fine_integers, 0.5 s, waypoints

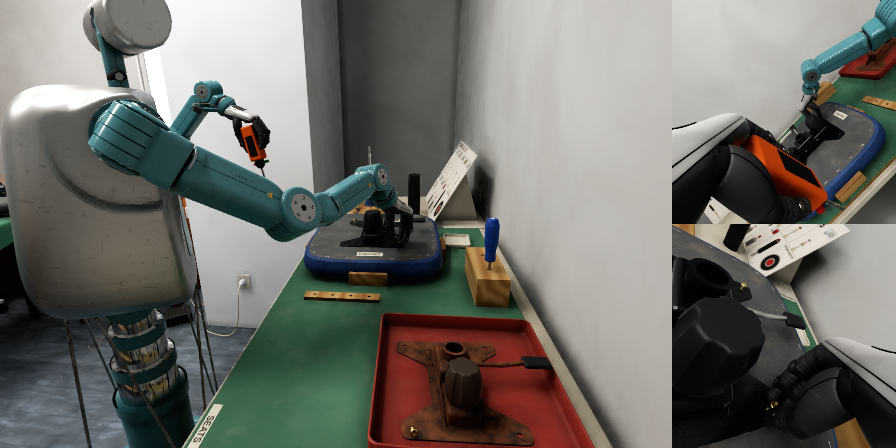R 681 -128 92, 0 0 -100, 100 8 0, 2, tips 15 36 125, 25 57 126, 6 51 125. L 415 252 347, 15 -15 -98, -69 69 -21, 36, tips 16 -22 124, 21 -72 126, 4 -73 125. Base. Camera 44 -945 492, 45 83 -32, 87 -49 -5
68077,-12821,9206,-21283,-23103,15,240,1532,3627,12461,2468,5680,12574,650,5054,12497,41540,25247,34707,-11714,28108,-2985,3608,1612,-2170,12433,2133,-7225,12583,439,-7331,12506,0,0,0

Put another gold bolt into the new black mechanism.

68075,-12827,9174,-21283,-23103,13,2690,1523,2390,12349,2407,6834,12458,649,6445,12490,41533,25248,34796,-11712,28106,-2984,2112,1902,-5172,11528,2034,-4931,11892,442,-6632,12306,17,11,1
